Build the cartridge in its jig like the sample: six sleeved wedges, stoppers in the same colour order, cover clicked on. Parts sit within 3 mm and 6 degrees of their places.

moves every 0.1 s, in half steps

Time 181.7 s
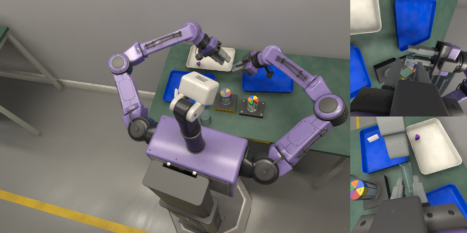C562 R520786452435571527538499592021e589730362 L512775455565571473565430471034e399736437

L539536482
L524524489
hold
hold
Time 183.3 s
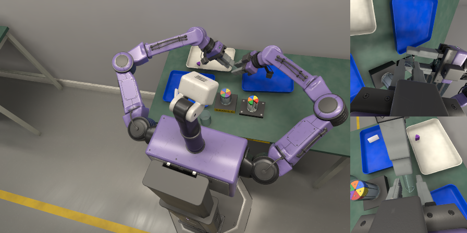C562 R520786452435571527538500592034e590730362 L516779454565571473565430471018e402737438

R520478490 L502510499522520506500
R536464485491510505500 L502520496543540513500
R547460479473528511500 L505530494560562519500
R551464478456546519500 L505536494570580524500e565482505
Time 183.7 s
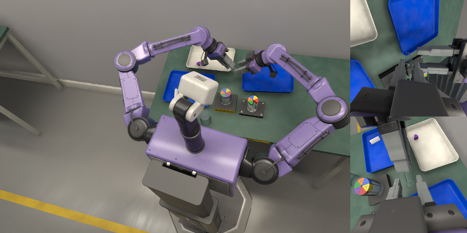C562 R524783450435571527541503591034e591729358 L517781453558577475562438452018e407735439

R547470479444560523500 L506540495570590529500e575486505
R542478483437568526500 L505540496566596533500e578490503
R541482484434572526500 L505540496560600535500
R538484483432572527500 L503538498551600536500
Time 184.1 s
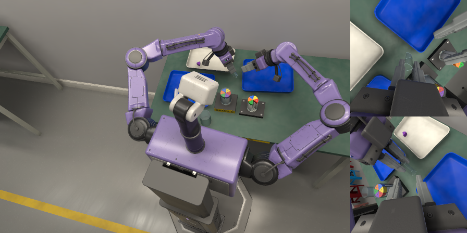C562 R533777447435571527569540560034e591723352 L518788452530595487524480405018e420733439

R539484482432572527500 L503538498541596537500
R539484482434572529500 L502542496531586537500e575510495
R538484483435570527500 L502554496522572531500
R535486486441564525500 L502556499514550522500
